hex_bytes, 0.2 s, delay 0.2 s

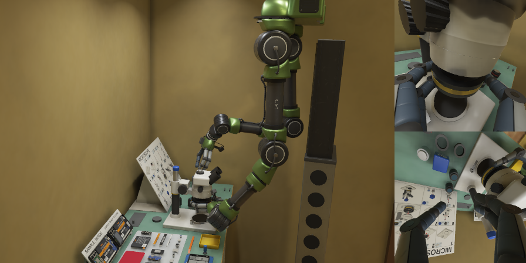R 27 587 1721, -33 91 -24, 32 -13 -94, 53, tips 0 -35 146, 12 35 147, -12 35 146. L 43 707 1573, -53 16 83, 83 -10 55, 71, tips 0 47 146, 12 -52 147, -12 -32 146. Base. Camera 1591, 1 23 97, 100 -3 0

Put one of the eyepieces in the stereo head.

813823A1A839896714A2080077F8248008568148008568148008008008008008008CA800800800800800800800800800800800800
